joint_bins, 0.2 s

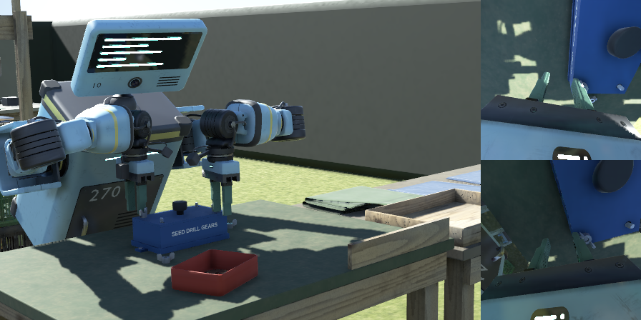R joints 135 26 -82 137 107 -91 27, 296 -76 87, -1 0 -100, 100 -10 -1, 44. L joints 132 24 -86 106 100 -95 -20, 462 62 86, 0 0 -100, -98 22 0, 44. Torso joints 319. Base. Camera 1896 -1137 490, -74 65 -15, 66 75 -2

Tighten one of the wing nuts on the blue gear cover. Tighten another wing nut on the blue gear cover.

126 123 126 115 124 126 120 101 128 125 130 137 129 129 140 101 128 128 128 128
